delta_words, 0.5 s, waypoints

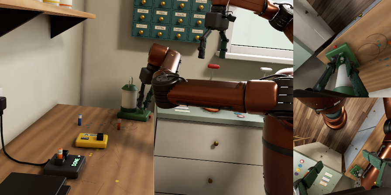R 282 102 1270, 0 100 0, -72 0 -69, 138. L 17 360 1429, -16 96 24, -83 0 -56, 28. Camera 444, 2 22 97, 100 -9 0

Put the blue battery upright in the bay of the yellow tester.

R right 0 L left 13 up 36 near 22 ccw 3
